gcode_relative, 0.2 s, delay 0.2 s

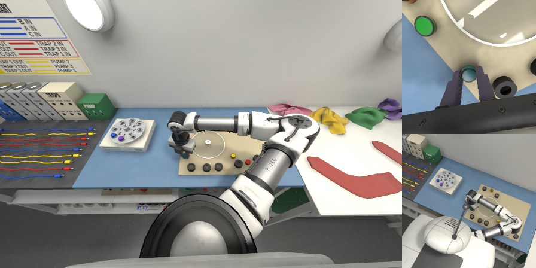R 597 66 30, 0 0 -100, -39 -92 0, 23. Base. Head -2 50. Camera 247 -3 601, 64 -2 -76, -3 -100 0

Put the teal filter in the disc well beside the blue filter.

G91 G1 X15.6 Y37.4 Z20.3 A0.0 B0.0 C0.0 S18.3
